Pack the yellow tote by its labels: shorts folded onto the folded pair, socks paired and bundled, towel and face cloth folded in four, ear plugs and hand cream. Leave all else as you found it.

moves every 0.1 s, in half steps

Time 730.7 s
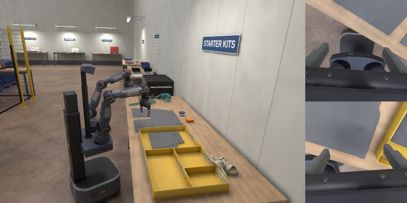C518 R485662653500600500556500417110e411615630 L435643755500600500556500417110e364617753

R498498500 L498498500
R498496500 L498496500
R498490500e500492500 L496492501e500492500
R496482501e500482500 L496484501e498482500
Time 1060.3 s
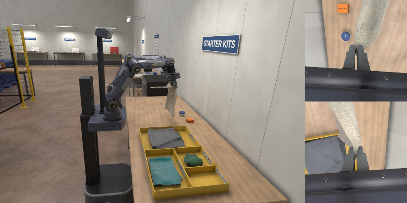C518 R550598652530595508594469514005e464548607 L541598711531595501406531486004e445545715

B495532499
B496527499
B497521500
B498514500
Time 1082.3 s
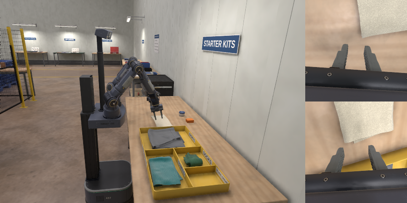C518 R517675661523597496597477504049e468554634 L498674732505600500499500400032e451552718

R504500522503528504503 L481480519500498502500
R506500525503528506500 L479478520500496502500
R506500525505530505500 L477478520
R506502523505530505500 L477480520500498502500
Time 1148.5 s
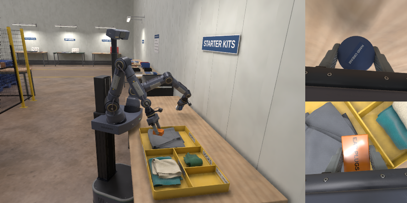C518 R514660562542589484464500407049e448541582 L576681751475588540420505440064e534583698

L491490471479504485500
L493490471478506487500
L491488471478506487500
L489488471480504487500
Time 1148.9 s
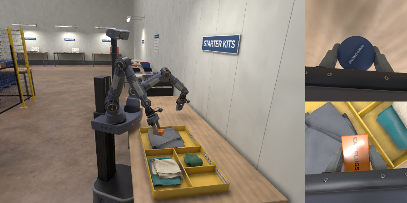C518 R514660562542589484464500407049e448541582 L575680746485595527418503443064e528573703

L489488467480504487500
L490488465478506489500
L488490463478506489500
L486490464478506489500
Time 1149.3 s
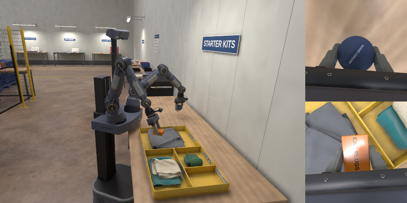C518 R514660562542589484464500407049e448541582 L573677737496599510416502446064e522566709

L487490459478506487500
L485490458478506487500
L485490456478506489500
L484488454478506489500
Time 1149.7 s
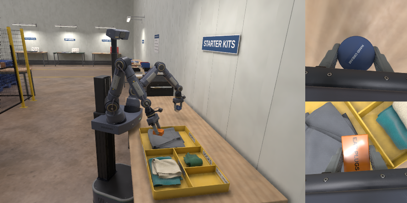C518 R513660562542589484464500407049e448541582 L570676728505600493414500450064e516561715

L484488452478504489500
L484488452478504487500
L484488450478506487500
L483486448478506489500
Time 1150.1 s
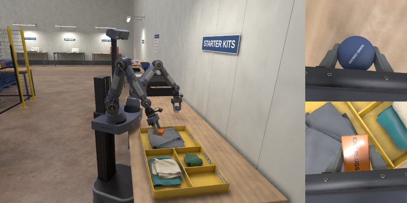C518 R514660562542589484464500407049e448541582 L567674717513596476412500453064e509557721

L483486448480506491500
L482488448483508493500
L481486446485508492500
L481486442485506494500
